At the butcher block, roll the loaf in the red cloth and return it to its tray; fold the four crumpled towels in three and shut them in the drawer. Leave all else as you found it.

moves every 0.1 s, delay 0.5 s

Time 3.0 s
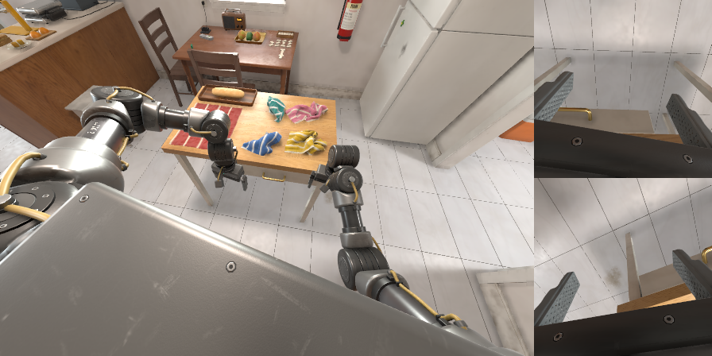C558 R558660336500600500407500538110e562629262 L464663345500600500407500537110e408572346

hold
R501499501
R505497505503499498500
R511493512506497494500
R519487520511495490500
R527479529515492487500
R532472536519489484500
R534464541522486481500
R533456543524482478500
R530449544525478476500
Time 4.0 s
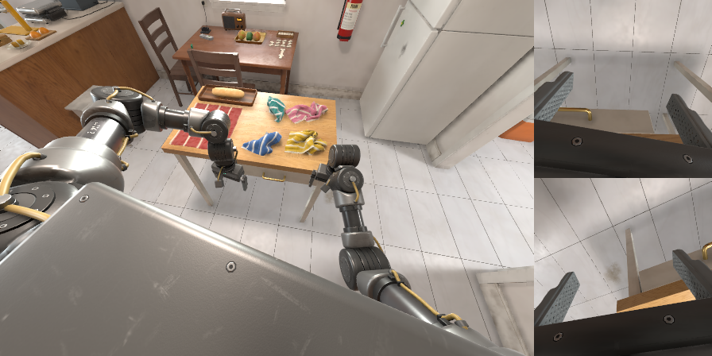C558 R560659338503600503407502536110e564629262 L464663345500600500407500537110e408572346

R523447540525475475500
R516447535524471474500
R509454524520467475500e566466497
R503463513516463475500e568459493
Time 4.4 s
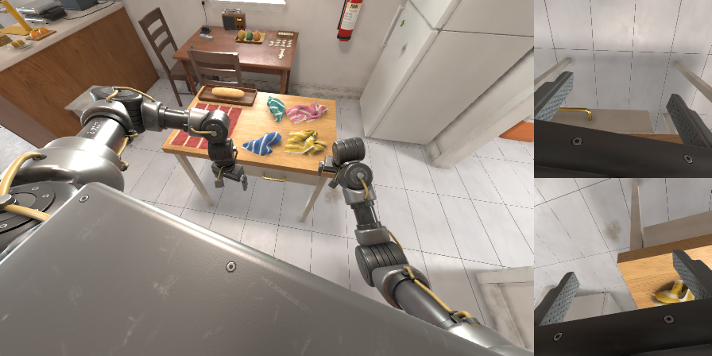C558 R571650350521594528404514525110e576626265 L464663345500600500407500537110e408572346

R496474501510461476500e567451491
R489482492505460478500e562442493
R488491482498462481500e553437495
R495503471491466484500e546435494
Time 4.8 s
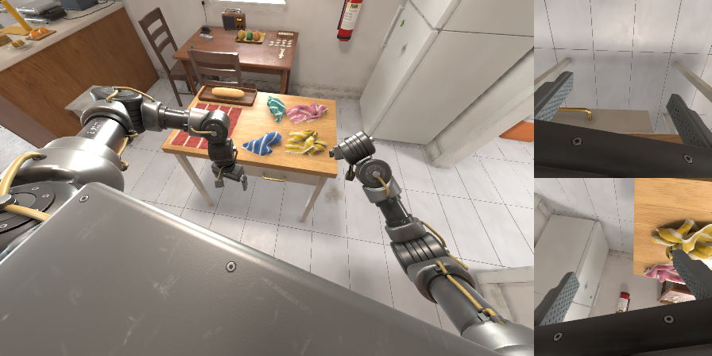C558 R581630366534569564409541504110e598617267 L464663345500600500407500537110e408572346

R509515459485472486500e541435489
R526523446479477487500e538433484
R541527435475483488500e534436478
R551527427472489490500e529441474
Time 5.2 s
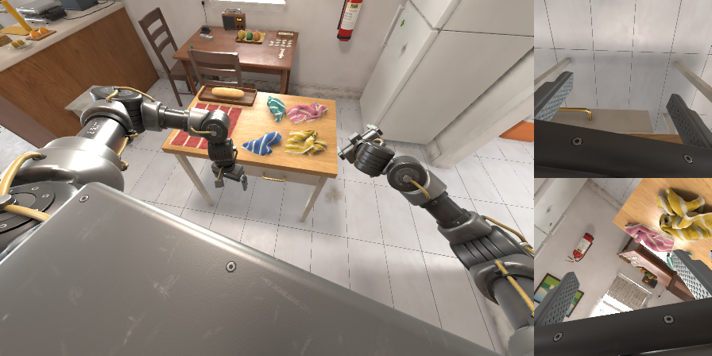C558 R579618368511549587438571468110e628593264 L464663345500600500407500537110e407572346

R557524420470494492500e524447470
R557518416470499494500e520452468
R555513414470503496500e516459467
R550508416472507497500e512466468 Le500500500
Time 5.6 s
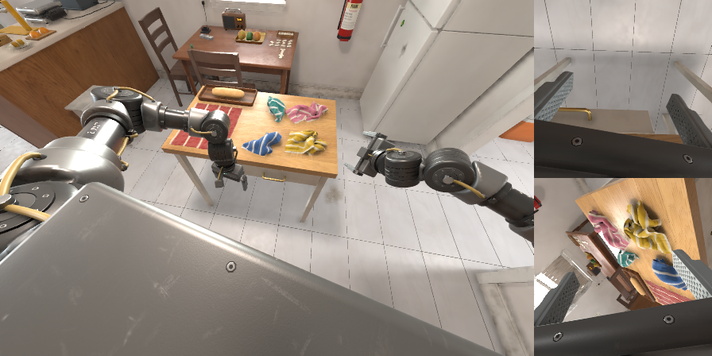C558 R584623351492565576468570436110e643569258 L464663345500600500407500537110e408572346

R543503421475508498500e509472470
R535501427477509499500e507477473
R527498436480508500500e505481476
R520497447484508500500e504485480
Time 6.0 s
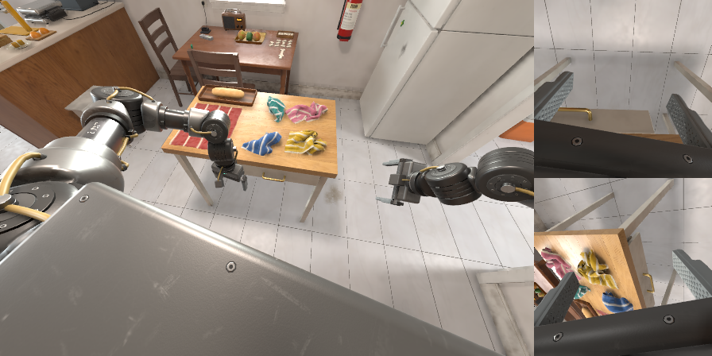C558 R602631325494586550479548415110e649554249 L464663345500600500407500537110e408572346

R513497459488506500500
R508497472491505500500
R504499485
R502500495
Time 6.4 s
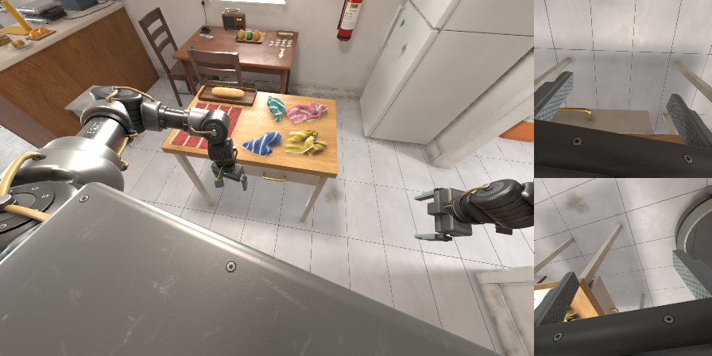C558 R620633291500599516470515406110e654541234 L464663345500600500407500537110e408572346

R501500499499500500500
hold
hold
L496495500500507500500e497490502
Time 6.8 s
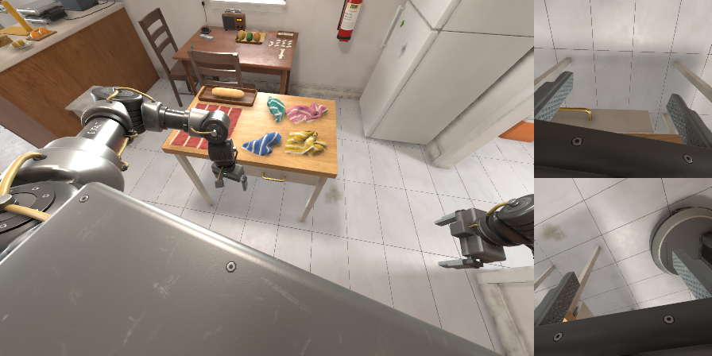C558 R625633277500600502463502407110e655539229 L464663345500600500407500537110e408572346

L492490501500515500500e495484502
L490486502500519500500e491482501
L489486502500519500500e491485499
L489487502500519500500e492482500
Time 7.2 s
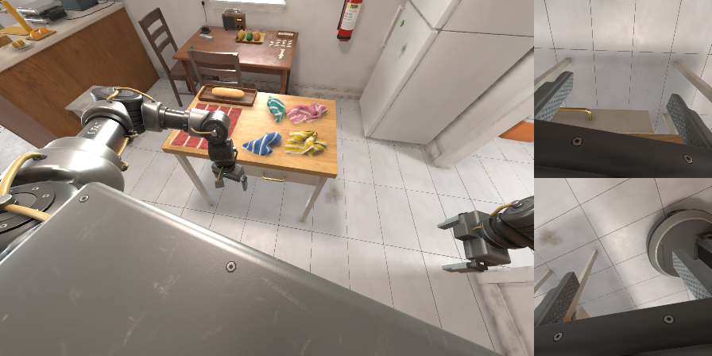C558 R625633275500600500462500407110e655539228 L464663345500600500407500537110e408572346

L489487502500520500500e492480500
L490487502500520500500e492483499
L490486502500520500500
L490487502500519500500
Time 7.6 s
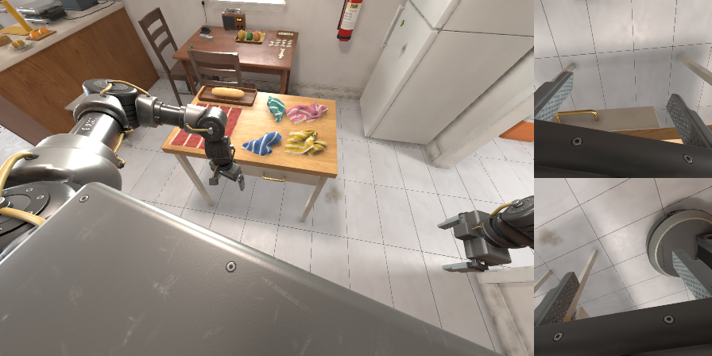C558 R625632275500600500462500407110e655539228 L461660346500600500414500551110e406567347

L489487502500519500500
L489487502500519500500
L490486502500520500500
L490486502500520500500e493484497
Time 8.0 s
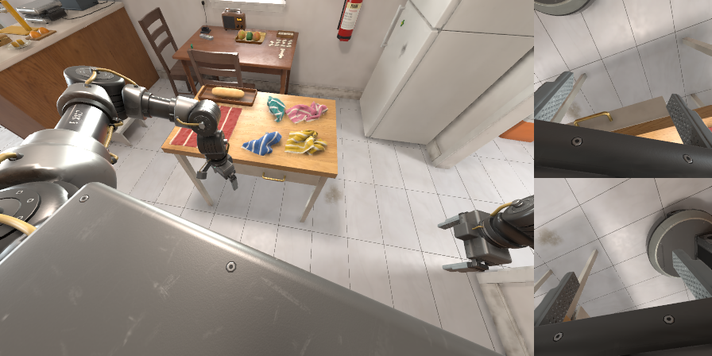C558 R625632275500600500462500407110e655539228 L457655347500600500430500572110e402560346

L490486502500520501500e493479498
L489487502500519501500
L489487502500519500500
L489487502500520500500
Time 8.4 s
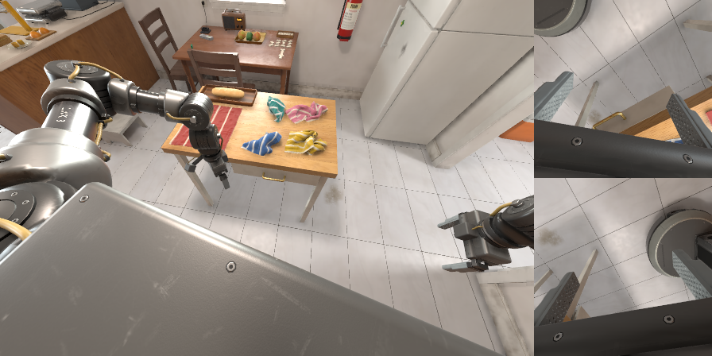C558 R625632275500600500462500407110e655539228 L453650347500600500451500587110e398557345

L490487502500520500500
L490487502500520500500
L490487502500519500500
L490486502500519500500e490487493
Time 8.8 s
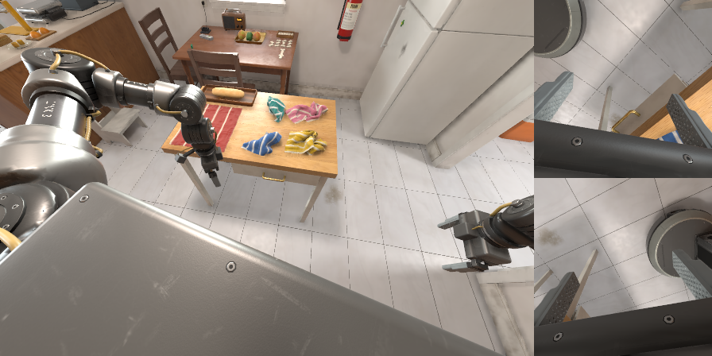C558 R625633275500600500462500407110e655539228 L449644348500600500478500598110e393550343

Re499497502 L490486502500519500500e493482494
L489487502500519500500e491484493
L490487502500518500500
L493493501500512501500
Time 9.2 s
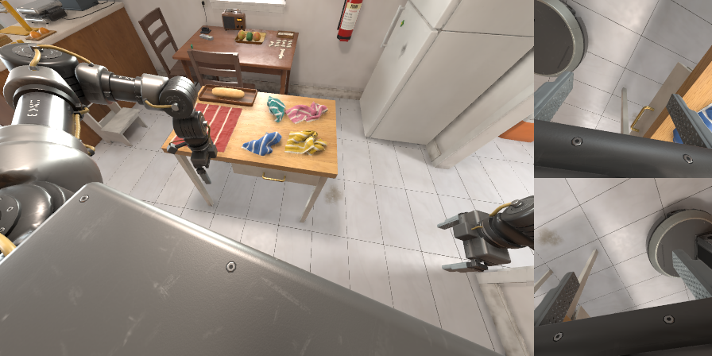C558 R625632275500600500462500407110e655539228 L446640349500600500502500600110e391548341

L497496501
L500499500500501500500
R500500500
hold
